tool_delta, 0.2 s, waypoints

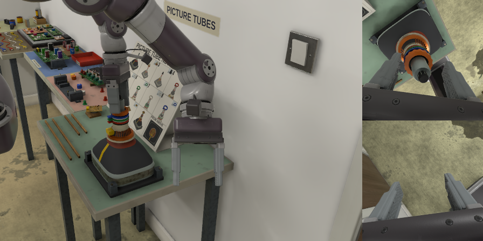R 48 443 595, 3 81 -59, -100 -1 -6, 74. L -162 459 962, 7 98 -18, -17 -17 -97, 73. Base. Camera 690, 2 46 89, 100 -3 0

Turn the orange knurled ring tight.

R500500500 L499496505513491495500 B500500500
